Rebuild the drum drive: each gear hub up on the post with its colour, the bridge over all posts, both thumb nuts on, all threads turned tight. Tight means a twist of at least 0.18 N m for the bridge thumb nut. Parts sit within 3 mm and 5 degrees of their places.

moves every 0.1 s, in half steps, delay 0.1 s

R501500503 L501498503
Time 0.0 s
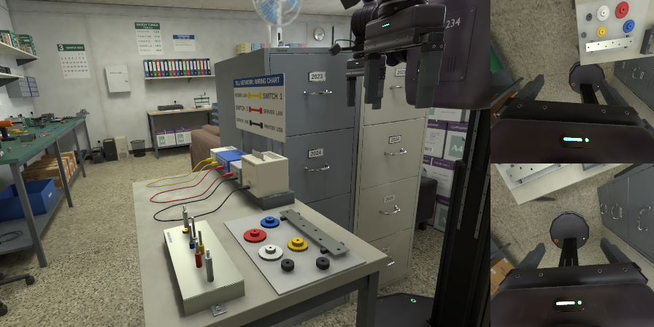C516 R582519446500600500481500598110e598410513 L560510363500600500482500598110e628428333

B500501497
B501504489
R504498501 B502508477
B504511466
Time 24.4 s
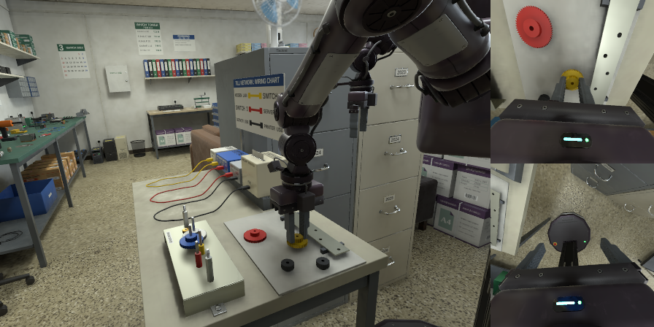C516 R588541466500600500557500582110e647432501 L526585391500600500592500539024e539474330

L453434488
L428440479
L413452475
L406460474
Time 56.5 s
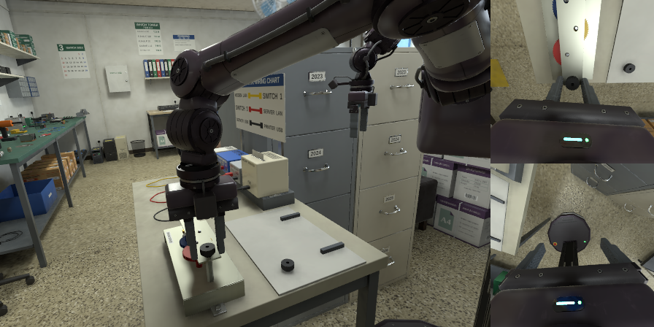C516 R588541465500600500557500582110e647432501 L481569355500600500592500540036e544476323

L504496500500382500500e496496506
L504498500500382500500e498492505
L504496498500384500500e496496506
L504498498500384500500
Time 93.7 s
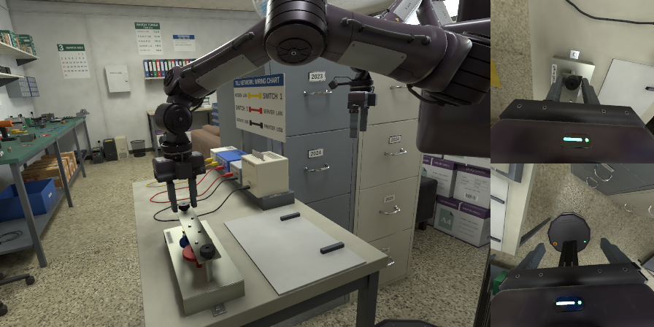C516 R588541466500600500557500582110e647432501 L460569403500600500582500558036e523478366

L503498501502384499500e499502507
L503498501500382500500e499504507
L504498500500382500500e499502507
L504498500500392500464
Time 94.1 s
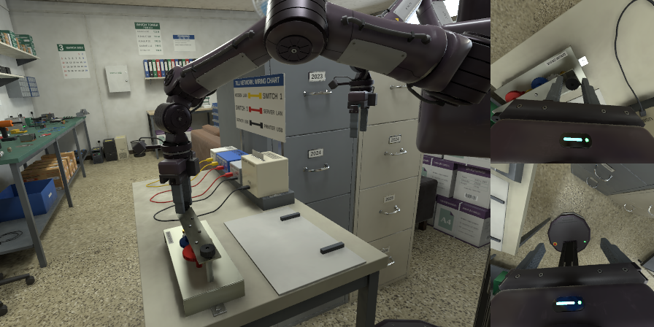C516 R588541466500600500557500582110e647432501 L460569403500600500506500600036e523478366

L504496500500434500500e499504507
L504498498500476500500
hold
hold
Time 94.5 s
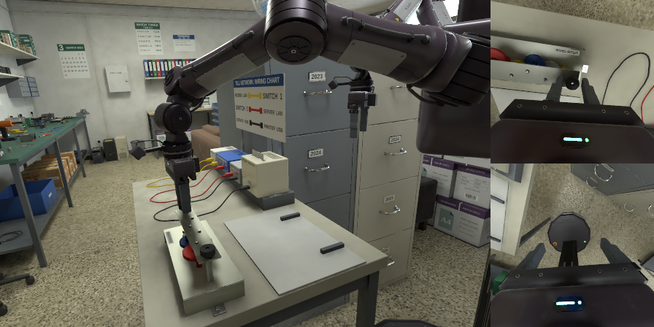C516 R588541466500600500557500582110e647432501 L460569403500600500455500589032e523478366

hold
hold
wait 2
L504498500500550500500
L504498500500600500500
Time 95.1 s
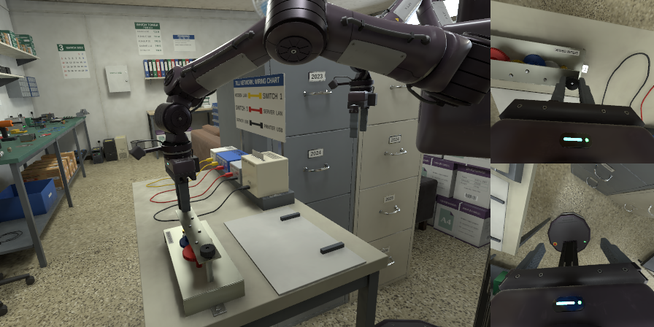C516 R588541466500600500557500582110e647432501 L460569403500600500455500589024e523478366

L504498500501616502500
L504498500501618502500
L504498500500616500500
L504498500500616500500
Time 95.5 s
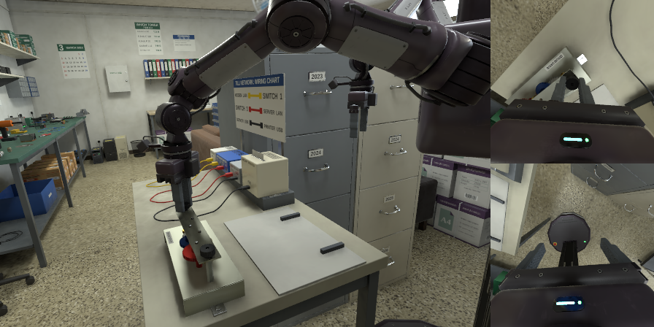C516 R588541466500600500557500582110e647432501 L460569403500600500546500589024e524473368

L504498500500618500500
L504498500500616500500
L504498500500616500500e504488518
L504498500500616500500e500498511
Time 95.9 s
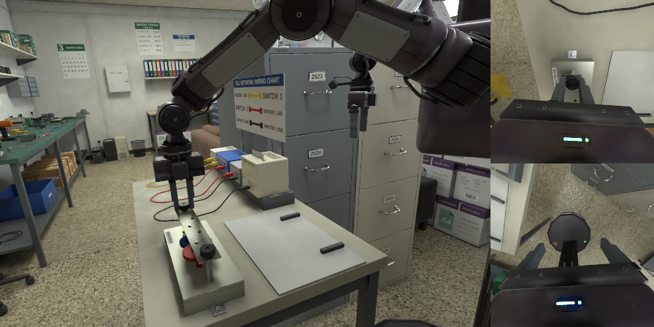C516 R588541466500600500557500582110e647432501 L460569403500600500598500520024e526468372

L504498500500616500500e499504507
L504498500501618502500e498504505
L504498500501618502500e497504503
L504498500501616502500e497506503
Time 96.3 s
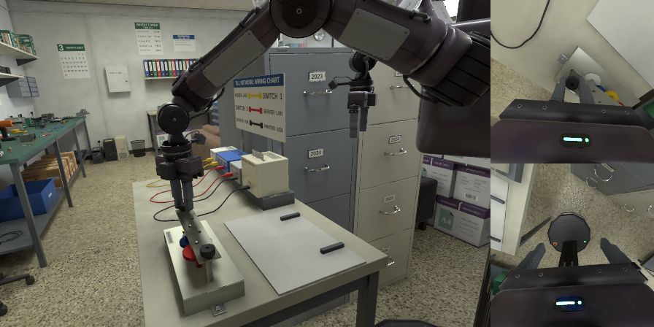C516 R588541466500600500557500582110e647432501 L460569403500600500576500435024e526467373

L504498500501616502500e497506503
L504498500501616502500e497506503
L504498500501618502500e497506503
L504498500501618502500e497506503
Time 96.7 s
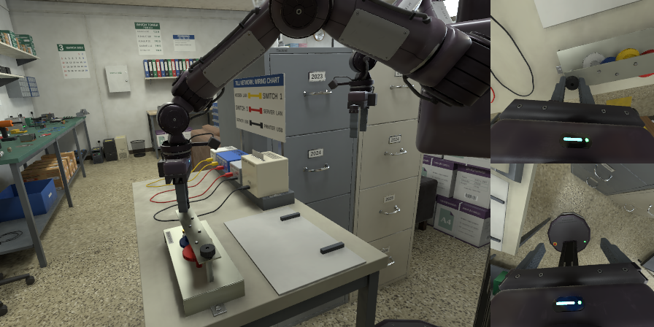C516 R588541466500600500557500582110e647432501 L460569403500600500509500400024e526467373

L504498500500616500500e497506503
L504498500500616500500e497506503
L504498500500616500500e498504505
L504498500500608500512e498504505
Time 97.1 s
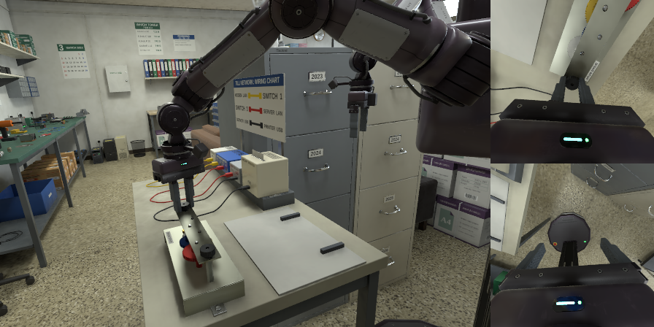C516 R588541466500600500557500582110e647432501 L460569403500600500420500440024e526467372

L504498500500568500500
L504498500500524500500
hold
hold
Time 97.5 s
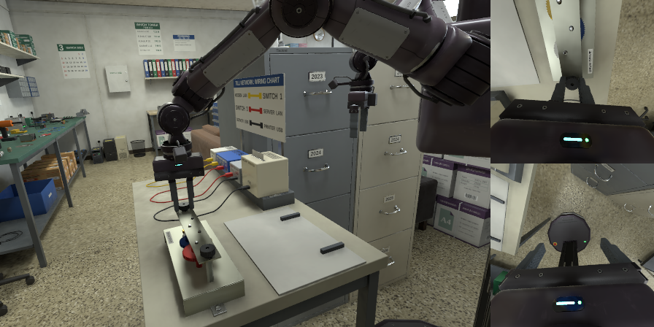C516 R588541466500600500557500582110e647432501 L460570403500600500403500478031e526467373

hold
L502496499500490500500
L502498499500450500500
L503498501500406500500
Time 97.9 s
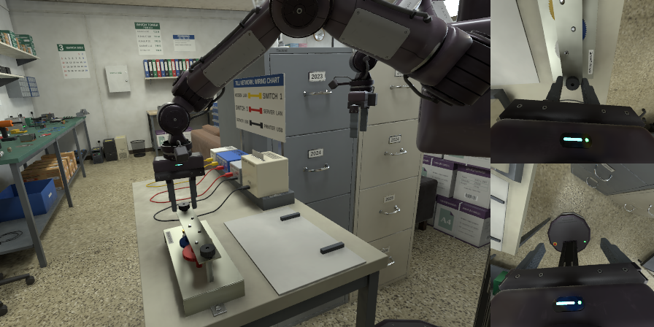C516 R588541466500600500557500582110e647432501 L460569403500600500405500469036e526467373

L503498501500386500500
L502496499501384502500e488532488
L504498498500384500500
L504498500500382500500
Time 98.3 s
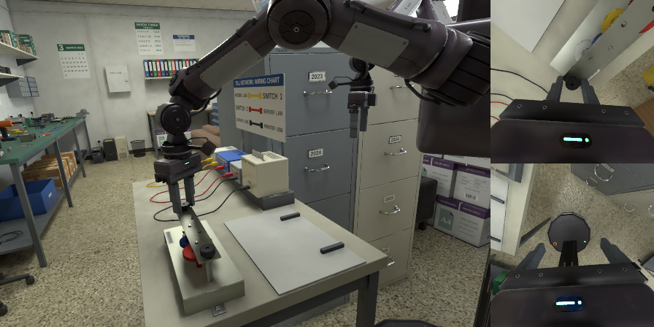C516 R588541466500600500557500582110e647432501 L460570403500600500451500413036e524472369

L503498501500384500500
L502498499500384500500
L504498500500384500500
L504498500500382500500e496510506
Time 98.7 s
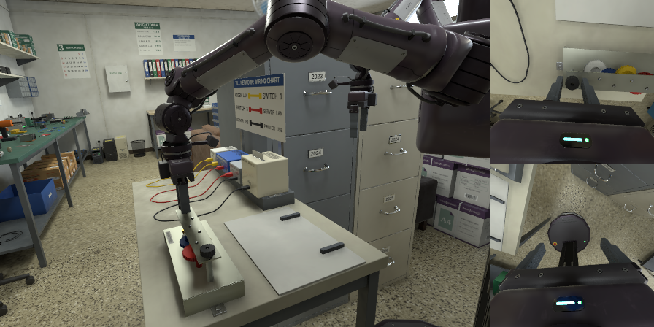C516 R588541466500600500557500582110e647432501 L460570403500600501547501412036e523477366

L503498501500382500500e498500512
L503496503500384500500
L504496500500384500500e498502510
L504500498500384500500
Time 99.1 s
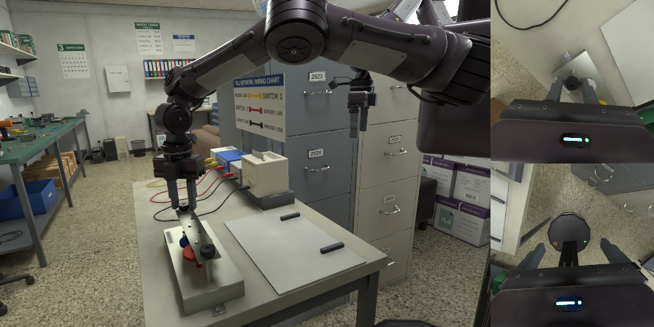C516 R588541466500600500557500582110e647432501 L460569404499600500596501472036e523478366

L504498500500384500500e498504510
L504498498502384499500e498498512
L503496501502384499500
L504496500500382500500e498502510
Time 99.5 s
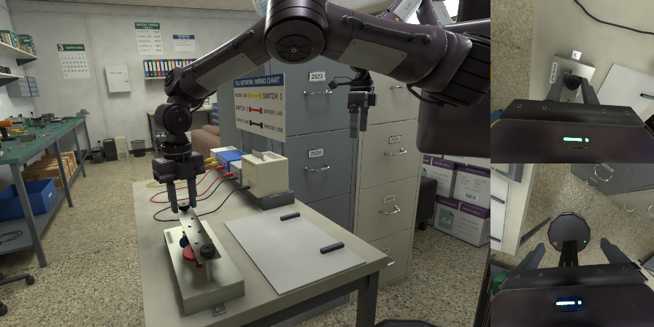C516 R588541466500600500557500582110e647432501 L460570403500600500575500566036e523478366

L504498500500382500500e498498512
L503498501500384500500e500502509
L504498500500384500500e499504507
L504498500500390500464e499502507
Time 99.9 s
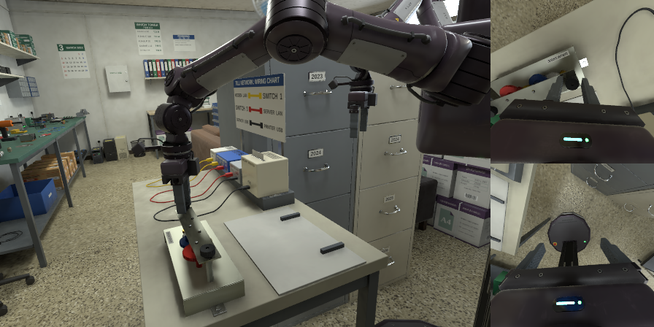C516 R588541466500600500557500582110e647432501 L460570403500600500495500600036e523478366

L503498501500432500500
L502498499
hold
hold
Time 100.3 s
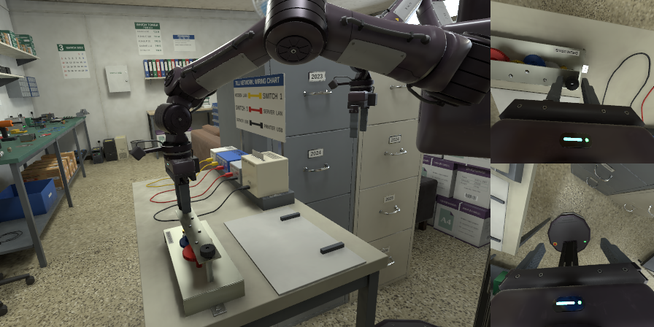C516 R588541466500600500557500582110e647432501 L460570403500600500455500590034e523478367

hold
hold
hold
L504496500501548502500
L504498500501598502500
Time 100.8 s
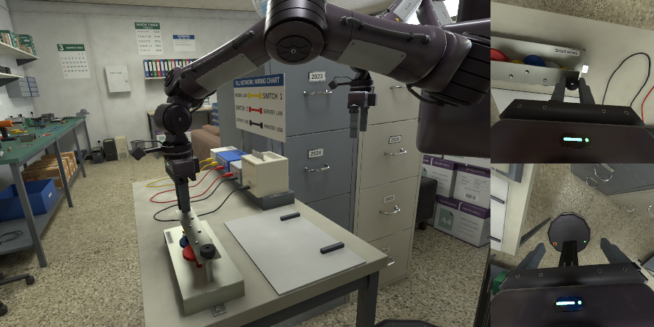C516 R588541466500600500557500582110e647432501 L460570403500600500460500592024e523478367

L504498500500614500500
L504498500500616500500
L504498500500616500500
L504498500500616500500
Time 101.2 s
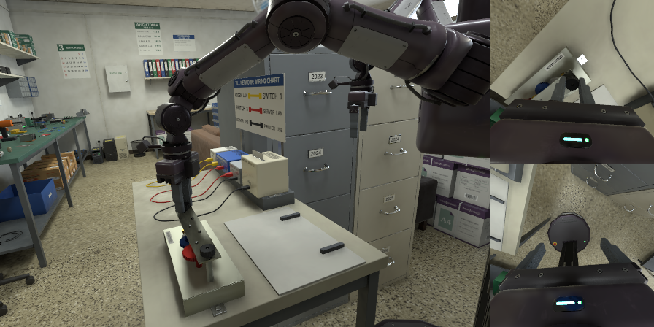C516 R588541466500600500557500582110e647432501 L460570403500600500545500589024e524473368

L504498500500616500500
L504498500500616500500
L504498500500616500500e505490515
L504498498500616500500e501498508
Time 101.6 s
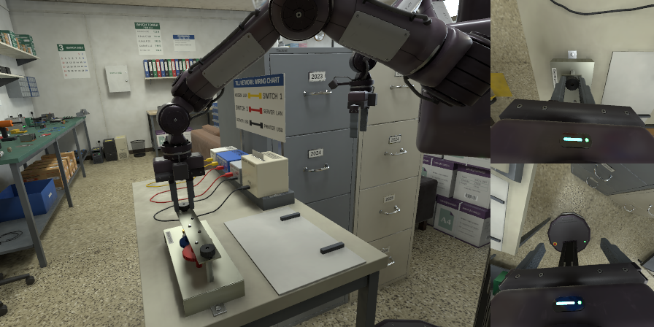C516 R588541466500600500557500582110e647432501 L460570404500600500598500521024e526468372

L504498498500616500500e500502504
L504498498501616502500e497504503
L504498500501616502500e497506503
L504498500501616502500e497506503
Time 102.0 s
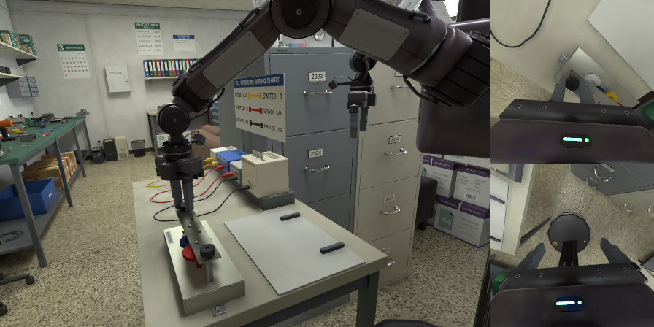C516 R588541466500600500557500582110e647432501 L460570403500600500578500437024e526467373

L504498500501616502500e497506503
L504498500501616502500e497504503
L504498500501616502500e497504503
L504498500501616502500e496506502
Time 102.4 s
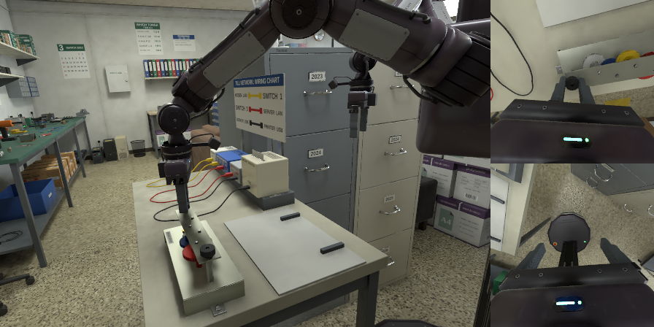C516 R588541466500600500557500582110e647432501 L460570403500600500500500400024e526467373

L504498500500616500500e497506503
L504498500500616500500e498506505
L504498500500616500500e499506507
L504498500500618500500e499504507
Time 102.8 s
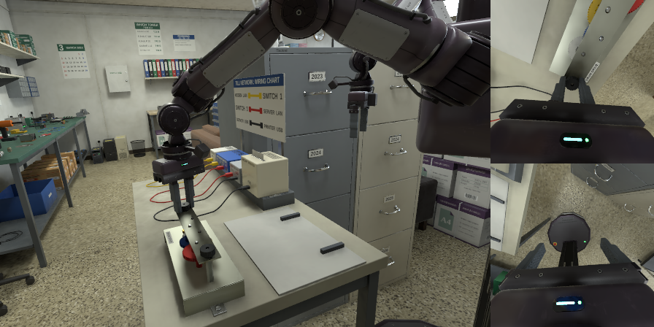C516 R588541466500600500557500582110e647432501 L460570403500600500430500429024e526467372

L504498500500618500500e498504505
L503498501500610500500e496506506
L503498503500568500500
L503498503500526500500
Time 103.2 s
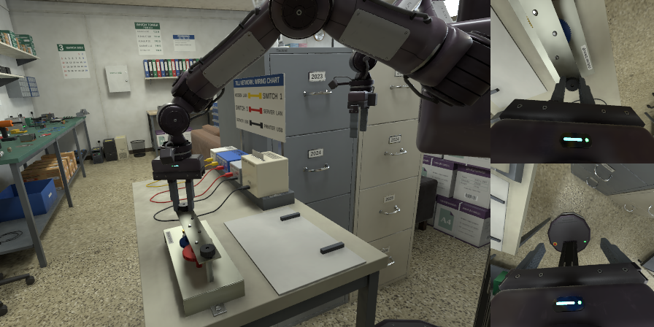C516 R588541465500600500557500582110e647432501 L460570403500600500401500512025e526468372

hold
hold
L505498502500546500500e497508503
L503498503500582500512
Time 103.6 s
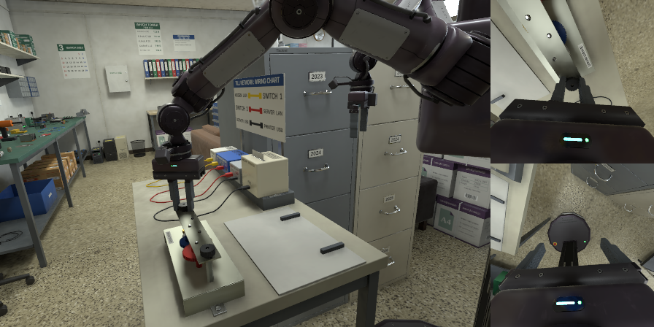C516 R588541466500600500557500582110e647432501 L460570403500600500402500522025e526467373

L505498502500560500500e498504505
hold
L504498500502504499500
hold
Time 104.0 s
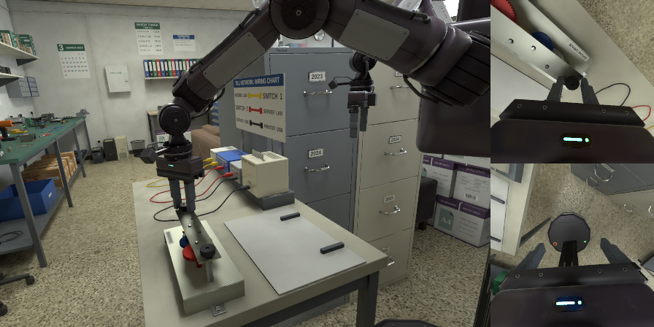C516 R588541466500600500557500582110e647432501 L460570404500600500416500554036e526468372

L502496499
hold
hold
hold
L504478500
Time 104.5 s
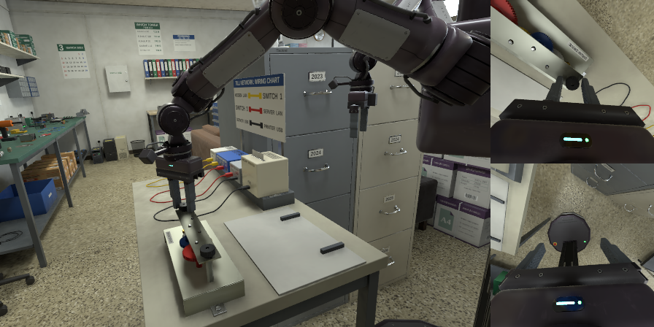C516 R588541466500600500557500582110e647432501 L460570403500600500416500554036e526468372

L504454498
L503432497e511480500
L503422486e511480495
L498422461e514474487
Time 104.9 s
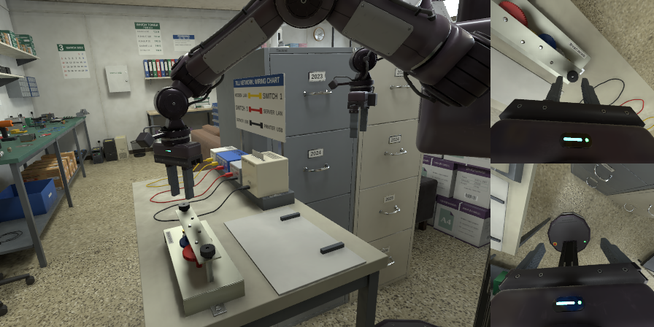C516 R588541466500600500557500582110e647432501 L460561403500600501416500554036e528464371

L496430436e516474482
L495446419e514480477
L494460415e510488478
L494470426
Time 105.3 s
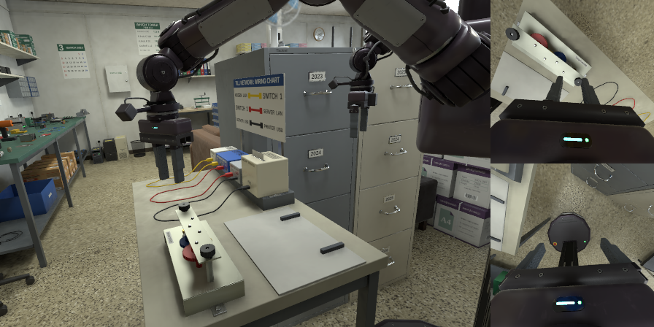C516 R588541465500600500557500582110e647432501 L458545388500600501416500554036e532458365

L496476445
L498484466
L502490480
L502494488
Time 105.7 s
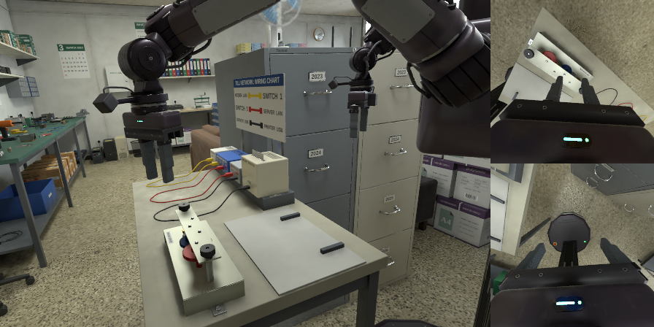C516 R588541466500600500557500582110e647432501 L457541377500600501416500554036e534456361

L503496497
hold
hold
hold
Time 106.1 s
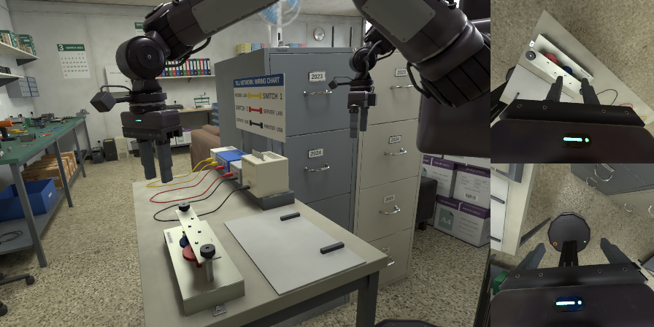C516 R588541466500600500557500582110e647432501 L457541376500600501416500554036e534456361

hold
hold
hold
hold
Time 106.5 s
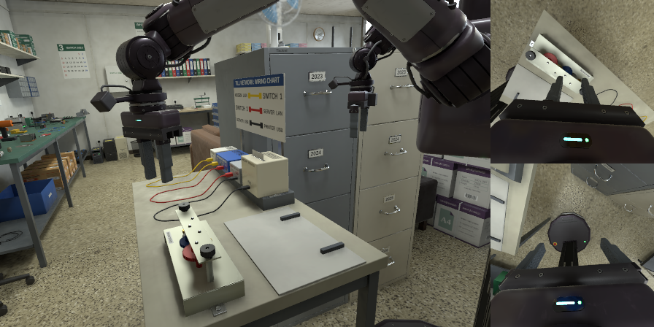C516 R588541466500600500557500582110e647432501 L457541376500600500416500554036e534456361

done
